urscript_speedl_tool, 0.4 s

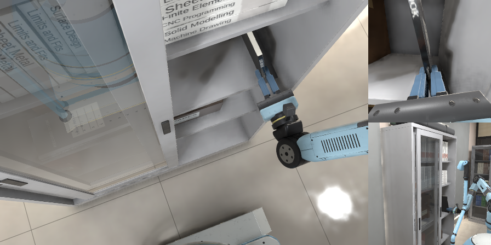R 208 994 377, -36 -1 93, 90 -26 35, 12. Camera 1057, 0 97 24, 100 0 0

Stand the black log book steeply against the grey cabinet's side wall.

speedl(in_tool([-0.008, 0.037, 0.003, -0.01, -0.01, 0.64]), a=5)
rq_move(255)
